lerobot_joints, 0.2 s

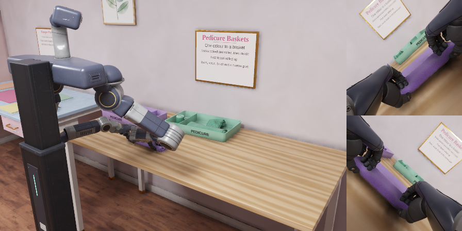R joints 51 51 -125 101 -24 -58 92, 484 -89 25, 41 3 -91, 90 16 40, 17, tips 15 30 125, 21 62 126, 4 61 126, -12 62 122, -28 63 109. L joints -12 -7 -11 101 -22 -35 21, 485 72 26, 40 -4 -91, -90 17 -40, 18, tips 15 -30 125, 21 -63 126, 4 -62 126, -12 -61 122, -28 -61 109. Torso joints 607. Base. Camera -721 -1155 751, 75 58 -32, 61 -79 -2
{"right_j1.pos": 50.9, "right_j2.pos": 51.0, "right_j3.pos": -124.7, "right_j4.pos": 101.5, "right_j5.pos": -24.3, "right_j6.pos": -58.4, "right_j7.pos": 91.7, "right_grip.pos": 18, "right_thumb_x.pos": 15.2, "right_thumb_y.pos": 29.5, "right_thumb_z.pos": 125.0, "right_index_x.pos": 21.2, "right_index_y.pos": 61.7, "right_index_z.pos": 126.3, "right_middle_x.pos": 4.2, "right_middle_y.pos": 61.4, "right_middle_z.pos": 126.2, "right_ring_x.pos": -12.4, "right_ring_y.pos": 61.6, "right_ring_z.pos": 121.6, "right_little_x.pos": -27.6, "right_little_y.pos": 62.5, "right_little_z.pos": 109.2, "left_j1.pos": -11.6, "left_j2.pos": -7.3, "left_j3.pos": -10.5, "left_j4.pos": 100.6, "left_j5.pos": -21.6, "left_j6.pos": -34.9, "left_j7.pos": 21.0, "left_grip.pos": 18, "left_thumb_x.pos": 15.3, "left_thumb_y.pos": -29.7, "left_thumb_z.pos": 124.7, "left_index_x.pos": 21.2, "left_index_y.pos": -62.6, "left_index_z.pos": 126.2, "left_middle_x.pos": 3.8, "left_middle_y.pos": -62.2, "left_middle_z.pos": 126.4, "left_ring_x.pos": -12.5, "left_ring_y.pos": -60.7, "left_ring_z.pos": 122.1, "left_little_x.pos": -28.1, "left_little_y.pos": -61.5, "left_little_z.pos": 108.9, "t1.pos": 607.2, "forward.pos": 0.0, "left.pos": 0.0, "turn_left.pos": 0.0}

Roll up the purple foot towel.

{"right_j1.pos": 50.6, "right_j2.pos": 51.0, "right_j3.pos": -124.4, "right_j4.pos": 100.9, "right_j5.pos": -23.9, "right_j6.pos": -58.1, "right_j7.pos": 91.6, "right_grip.pos": 0, "right_thumb_x.pos": 15.2, "right_thumb_y.pos": 36.4, "right_thumb_z.pos": 124.5, "right_index_x.pos": 21.2, "right_index_y.pos": 59.2, "right_index_z.pos": 125.2, "right_middle_x.pos": 4.2, "right_middle_y.pos": 54.4, "right_middle_z.pos": 125.2, "right_ring_x.pos": -12.4, "right_ring_y.pos": 56.6, "right_ring_z.pos": 121.6, "right_little_x.pos": -27.6, "right_little_y.pos": 57.5, "right_little_z.pos": 109.2, "left_j1.pos": -11.5, "left_j2.pos": -7.2, "left_j3.pos": -10.3, "left_j4.pos": 100.0, "left_j5.pos": -21.3, "left_j6.pos": -34.5, "left_j7.pos": 20.7, "left_grip.pos": 0, "left_thumb_x.pos": 15.3, "left_thumb_y.pos": -35.2, "left_thumb_z.pos": 124.7, "left_index_x.pos": 21.2, "left_index_y.pos": -54.5, "left_index_z.pos": 125.2, "left_middle_x.pos": 3.8, "left_middle_y.pos": -55.1, "left_middle_z.pos": 125.4, "left_ring_x.pos": -12.5, "left_ring_y.pos": -54.7, "left_ring_z.pos": 121.1, "left_little_x.pos": -27.0, "left_little_y.pos": -56.5, "left_little_z.pos": 108.9, "t1.pos": 606.9, "forward.pos": -0.1, "left.pos": 0.0, "turn_left.pos": 0.0}
